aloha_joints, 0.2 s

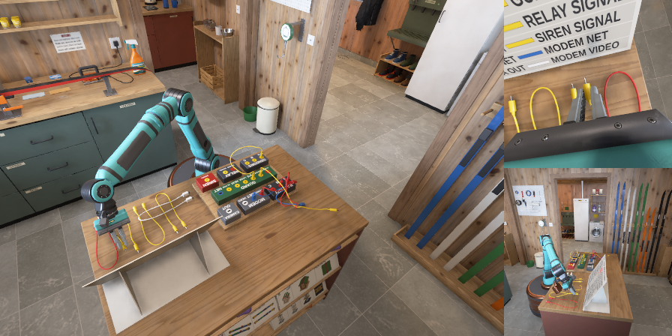R joints 34 16 86 27 63 115, 793 -381 60, 45 19 -87, 38 -93 -1, 12. Base. Camera 1442 -65 979, -71 20 -67, 23 97 4
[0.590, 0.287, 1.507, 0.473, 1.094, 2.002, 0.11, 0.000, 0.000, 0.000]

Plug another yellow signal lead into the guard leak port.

[0.588, 0.288, 1.479, 0.455, 1.127, 2.004, 0.00, 0.000, 0.000, 0.000]
